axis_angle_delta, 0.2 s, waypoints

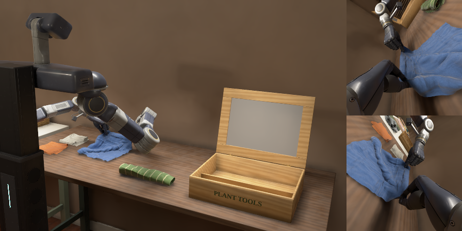R 597 -51 897, 35 17 -92, 10 97 22, 0, tips 15 38 125, 16 52 126, 6 45 63, -10 43 56, -22 42 51. L 597 138 896, 35 -17 -92, -11 97 -22, 0, tips 14 -40 126, 16 -53 126, 6 -44 63, -10 -43 57, -22 -42 51. Base. Camera -1009 -1137 1538, 86 44 -25, 46 -89 2

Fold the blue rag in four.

right position: 2.8 0.0 -2.6; rotation: 0.76 -0.64 0.13 2.5; thumb: 0.2 2.1 -0.8; index: 0.4 -1.9 -0.8; middle: 0.0 0.0 0.0; ring: 0.0 0.0 0.0; little: 0.0 0.0 0.0
left position: 2.7 0.0 -2.6; rotation: -0.33 -0.80 -0.49 0.5; gripper: 0.1; thumb: 0.2 -1.4 -0.5; index: 0.2 1.3 -0.4; middle: 0.0 -0.1 -0.1; ring: 0.0 0.0 0.0; little: 0.0 0.0 0.0
base: 0.0 0.0 0.0
